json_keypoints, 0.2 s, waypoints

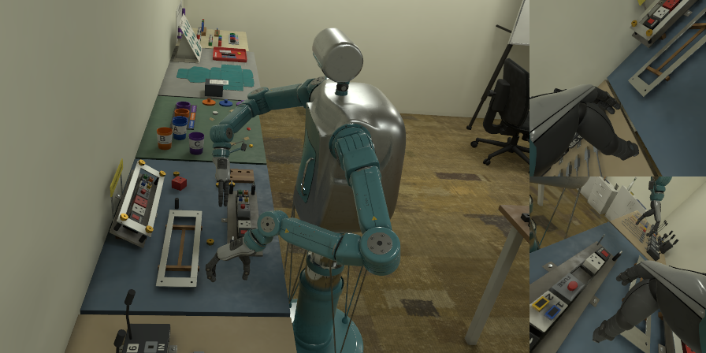R 397 -105 102, -2 -3 -100, 2 100 -3, 96, tips 15 -8 124, 24 103 125, 6 105 125. L 381 359 122, 0 0 -100, -100 1 0, 73, tips 15 -3 124, 21 -91 126, 4 -91 125. Base. Camera 440 1380 1023, -11 -87 -49, -99 7 9
{"right": {"points": [398.6, -101.7, 222.0, 395.5, -162.8, 103.5, 398.0, -46.8, 100.5], "thumb": [15.0, -8.4, 123.7], "index": [24.2, 103.2, 125.1], "middle": [6.3, 105.2, 125.3]}, "left": {"points": [381.2, 358.9, 242.0, 334.8, 359.2, 122.0, 427.6, 358.2, 122.0], "thumb": [15.4, -2.8, 124.1], "index": [21.1, -90.5, 125.7], "middle": [4.2, -90.7, 125.3]}, "base": [0.0, 0.0, 0.000]}

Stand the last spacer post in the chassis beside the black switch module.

{"right": {"points": [411.4, -105.4, 222.5, 406.0, -154.5, 103.7, 412.7, -62.4, 101.3], "thumb": [15.0, 6.4, 124.2], "index": [24.1, 90.3, 125.7], "middle": [6.3, 92.8, 125.3]}, "left": {"thumb": [15.5, -2.5, 124.1], "index": [21.1, -90.7, 125.7], "middle": [4.2, -90.3, 125.3]}}
